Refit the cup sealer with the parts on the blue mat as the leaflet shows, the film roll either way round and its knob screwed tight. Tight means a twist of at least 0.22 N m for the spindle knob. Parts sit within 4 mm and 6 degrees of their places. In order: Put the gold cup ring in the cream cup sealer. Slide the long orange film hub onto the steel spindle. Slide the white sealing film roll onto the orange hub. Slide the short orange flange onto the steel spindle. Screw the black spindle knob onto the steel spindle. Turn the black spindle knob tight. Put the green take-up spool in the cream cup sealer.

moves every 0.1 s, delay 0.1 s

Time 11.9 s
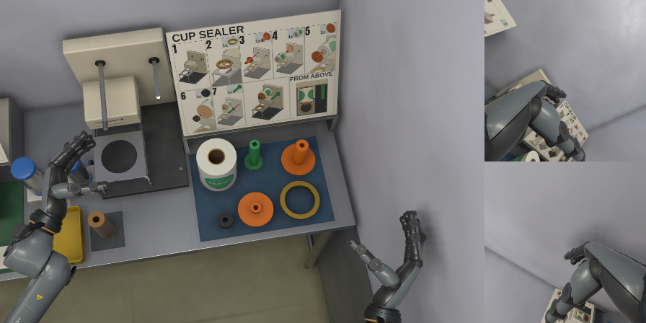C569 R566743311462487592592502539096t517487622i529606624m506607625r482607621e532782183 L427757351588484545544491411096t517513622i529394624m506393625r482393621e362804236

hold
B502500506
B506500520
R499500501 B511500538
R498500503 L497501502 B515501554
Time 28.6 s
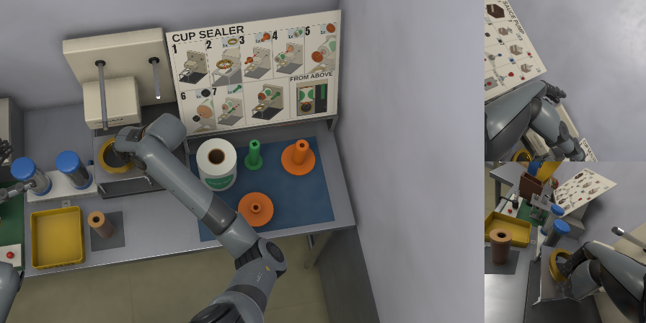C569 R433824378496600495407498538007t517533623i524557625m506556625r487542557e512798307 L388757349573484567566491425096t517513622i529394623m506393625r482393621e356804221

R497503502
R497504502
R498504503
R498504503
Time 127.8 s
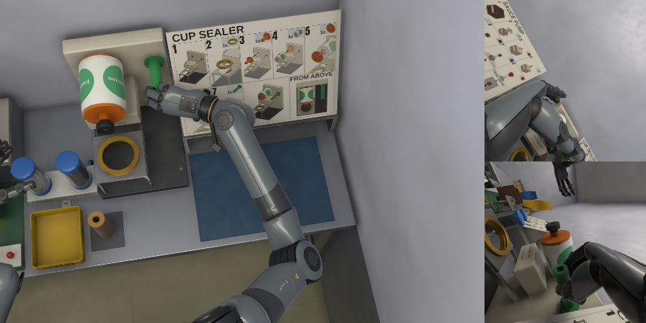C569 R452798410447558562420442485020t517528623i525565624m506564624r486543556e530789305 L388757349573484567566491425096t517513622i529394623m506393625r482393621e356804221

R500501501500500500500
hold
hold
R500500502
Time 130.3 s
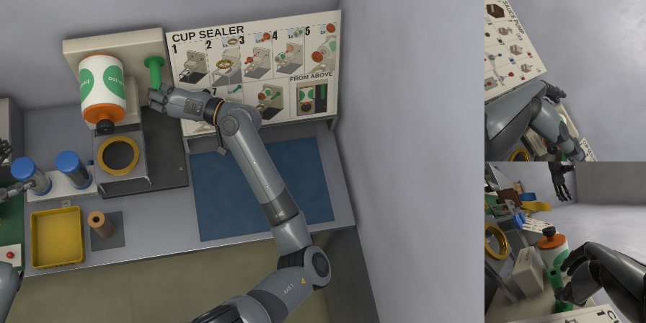C569 R456794405447558562420442485033t517522624i526571625m506572625r487540566e535788302 L388757349573484567566491425096t517513622i529394623m506393625r482393621e356804221

R511481456e529492467
R508483453
R505487460
R503491472
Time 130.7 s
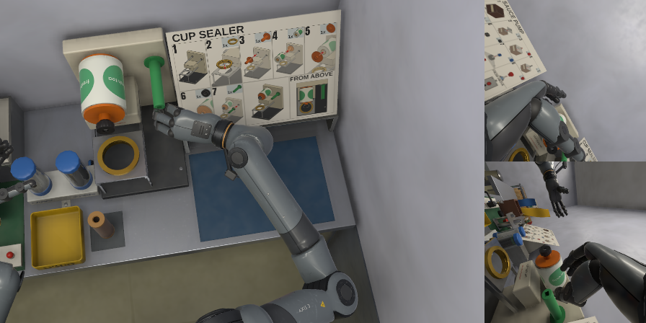C569 R461785387447558562420442486033t517522624i526571625m506572625r487540566e547785288 L388757349573484566566491425096t517513622i529394623m506393625r482393621e355804221

R501496485
hold
R500500500
hold
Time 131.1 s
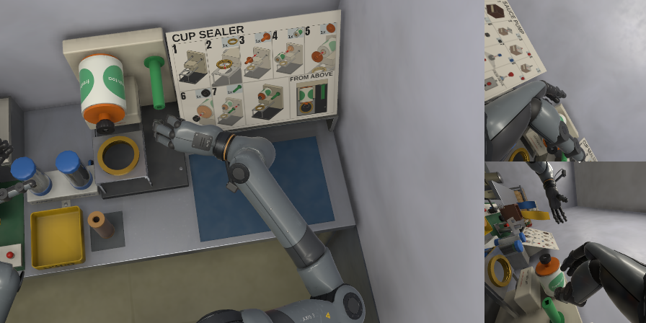C569 R462784381447558562420442485033t517522624i526571625m506572625r487540566e550785281 L388757349573484567566491425096t517513622i529394623m506393625r482393621e356804221

R500500500500500499500
hold
hold
hold
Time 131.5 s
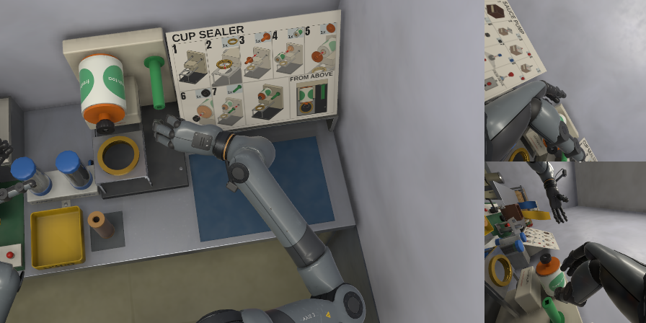C569 R462784381447558562419443485033t517522624i526571625m506572625r487540566e550784282 L388757349573484567566491425096t517513622i529394623m506393625r482393621e356805221

hold
hold
hold
hold
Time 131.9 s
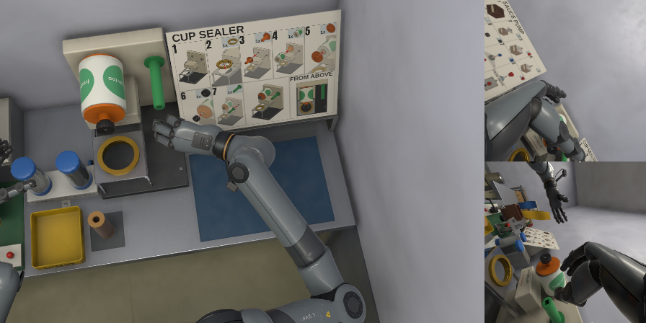C569 R462784381447558562419443485033t517522624i526571625m506572625r487540566e550784282 L388757349573484567566491425096t517513622i529394623m506393625r482393621e356805221

hold
hold
hold
hold
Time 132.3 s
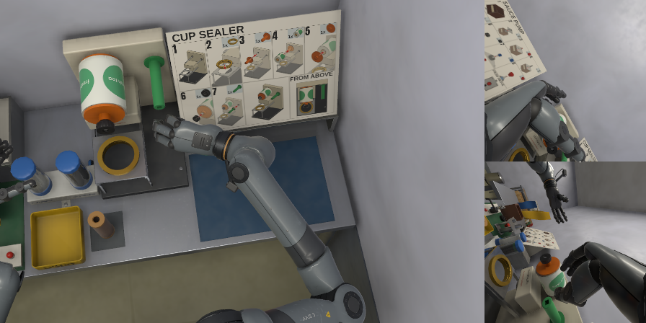C569 R462784381447558562419443485033t517522624i526571625m506572625r487540566e550784282 L388757349573484567566491425096t517513622i529394623m506393625r482393621e356805221

done
